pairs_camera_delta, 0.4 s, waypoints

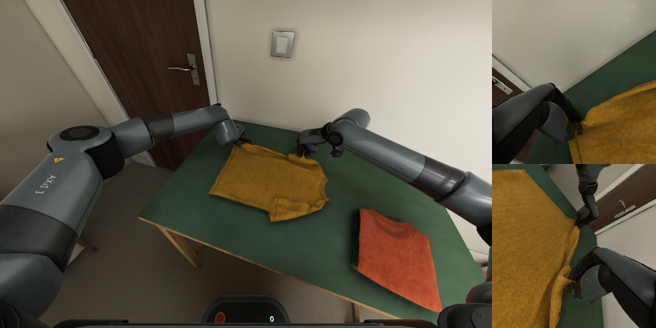R 241 -46 672, 15 51 85, -84 -39 39, 0, tips 18 42 122, 24 57 123, 6 52 125, -13 51 121. L -29 -101 772, 3 48 88, -13 87 -47, 0, tips 16 -32 123, 24 -48 124, 6 -48 125, -13 -47 121. Base. Head 0 46. Camera 524, 0 -70 -72

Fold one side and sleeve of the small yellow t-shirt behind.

R: position x=-12 y=+24 z=-20 rotation rx=+2.1 ry=+0.9 rz=-0.9 thumb thumb_x=+3 thumb_y=+24 thumb_z=-12 index index_x=-1 index_y=-10 index_z=-4 middle middle_x=+0 middle_y=-10 middle_z=-5 ring ring_x=+0 ring_y=+0 ring_z=+0 | L: position x=-2 y=+6 z=-6 rotation rx=+1.3 ry=+0.3 rz=-0.2 thumb thumb_x=+4 thumb_y=-29 thumb_z=-12 index index_x=-1 index_y=+16 index_z=-8 middle middle_x=+0 middle_y=+9 middle_z=-5 ring ring_x=+0 ring_y=+0 ring_z=+0 | head pan=-0.1 tilt=+0.0
